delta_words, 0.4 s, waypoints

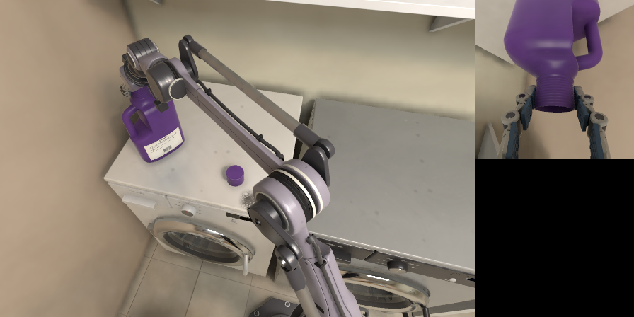R -287 461 571, -42 74 52, -77 1 -64, 51. Camera 729, -2 82 58, 100 3 0

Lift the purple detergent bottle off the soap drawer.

R right 8 up 16 near 6 tipaway 0 close 10
